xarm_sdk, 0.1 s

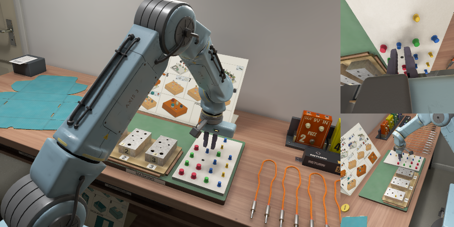R 569 -162 925, 1 0 -100, 0 -100 0, 14. Base. Camera -200 -325 1441, 82 32 -47, 39 -92 6
arm.set_servo_cartesian([569.5, -161.9, 924.9, -179.8, -0.3, -0.3])
arm.set_gripper_position(165)
base.move(0.0, 0.0, 0.0)

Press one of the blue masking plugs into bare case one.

arm.set_servo_cartesian([568.9, -159.2, 914.9, -179.8, -0.3, -0.3])
